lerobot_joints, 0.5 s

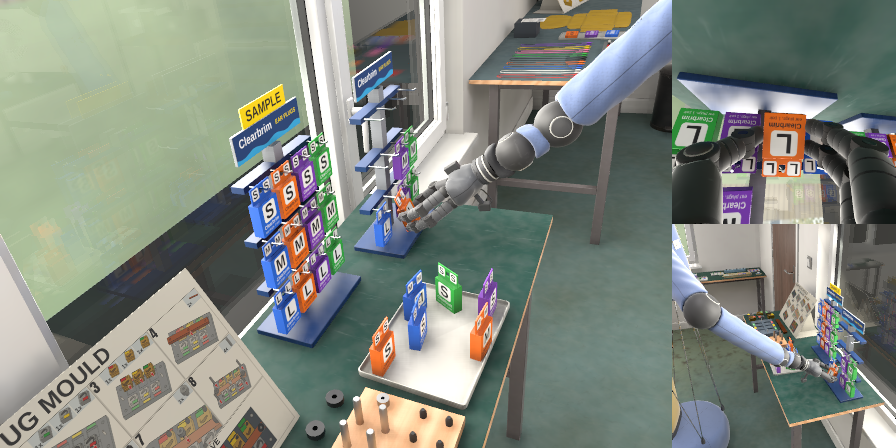R joints 58 58 -106 85 11 -11 -7, 884 -429 76, 77 27 -57, -32 95 2, 49, tips 0 -36 176, 15 36 178, -15 35 178. Torso joints 916. Base. Camera 325 494 692, 57 -65 -50, -80 -59 -13
{"j1.pos": 58.3, "j2.pos": 58.0, "j3.pos": -105.5, "j4.pos": 85.1, "j5.pos": 10.6, "j6.pos": -11.5, "j7.pos": -6.8, "grip.pos": 32, "thumb_x.pos": 0.0, "thumb_y.pos": -36.1, "thumb_z.pos": 176.5, "index_x.pos": 15.2, "index_y.pos": 35.8, "index_z.pos": 178.1, "middle_x.pos": -15.2, "middle_y.pos": 35.3, "middle_z.pos": 178.4, "t1.pos": 915.6, "forward.pos": 0.0, "left.pos": 0.0, "turn_left.pos": 0.0}

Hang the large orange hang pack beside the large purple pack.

{"j1.pos": 58.0, "j2.pos": 57.7, "j3.pos": -105.4, "j4.pos": 84.6, "j5.pos": 11.2, "j6.pos": -11.2, "j7.pos": -7.0, "grip.pos": 36, "thumb_x.pos": 0.0, "thumb_y.pos": -39.7, "thumb_z.pos": 176.5, "index_x.pos": 15.2, "index_y.pos": 39.0, "index_z.pos": 178.0, "middle_x.pos": -15.2, "middle_y.pos": 38.6, "middle_z.pos": 178.4, "t1.pos": 915.6, "forward.pos": 0.0, "left.pos": -0.1, "turn_left.pos": 0.0}
